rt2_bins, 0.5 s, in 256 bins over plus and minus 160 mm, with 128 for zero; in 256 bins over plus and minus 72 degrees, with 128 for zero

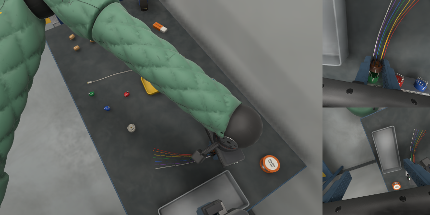R 540 64 261, 0 0 -100, 0 100 0, 110. L 682 227 28, 0 0 -100, 10 100 0, 24. Camera 485 158 622, 17 40 -90, 91 -41 -1

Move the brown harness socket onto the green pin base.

0 128 127 128 128 128 128 0 131 127 129 128 128 128 255
